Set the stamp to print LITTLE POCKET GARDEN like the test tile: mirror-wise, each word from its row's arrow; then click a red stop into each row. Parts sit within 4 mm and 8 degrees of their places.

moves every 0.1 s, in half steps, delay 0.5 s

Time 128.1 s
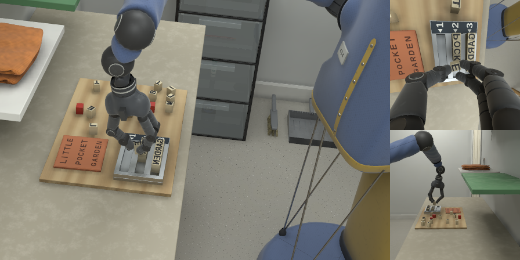C537 R491764575520598508596482480011t500482676i515519678m485512676e508646668

R501500503504514501500i500491497e508484488
R502504501504516499500
R504508501503512499500
R502516501502506501500
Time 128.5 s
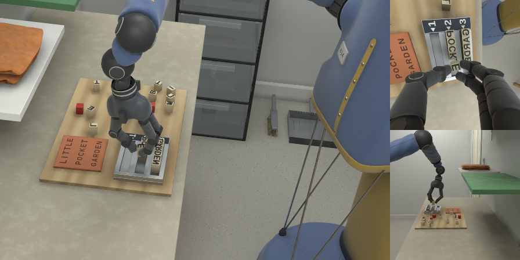C537 R492764574522597508595481474011t500482676i515519678m485512676e509645666

R502522501
R503522499e497512491
R501514498
R499506497
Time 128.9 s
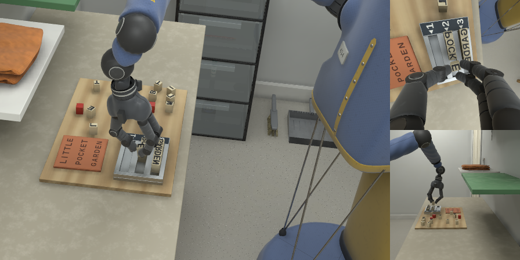C537 R492764574522597508592482467011t500482676i515519678m485512676e510642665

R496504501
R499504502500502506500
R506504502501502511500
R508502500500500513500
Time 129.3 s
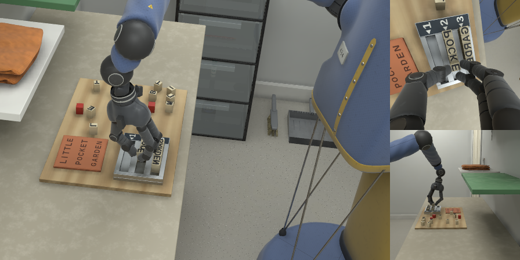C537 R492769575523597509591482464011t500482676i515519678m485512676e509645665

R508502500501498511500
R506500500500500506500
hold
hold
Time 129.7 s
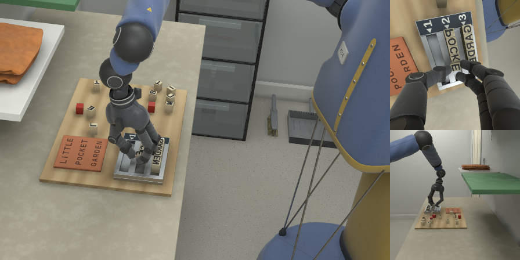C537 R491771575521597509592483463011t500482676i515519678m485512676e509646665

Rt500504499i500493498
Rt500501500i500498499
Rt500499500i500501500m500501500
Rt500498500i500502500m500502500
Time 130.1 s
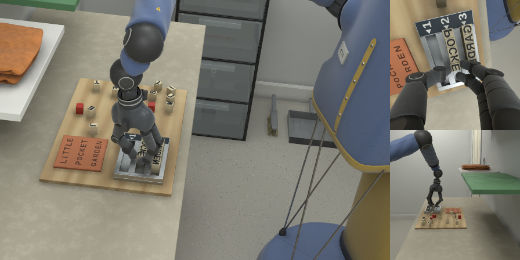C537 R492772575515599509592490463011t500482676i515519678m485512676e509644666

Rt500497500i500503500m500504500
Rt500497500
hold
Ri500503500
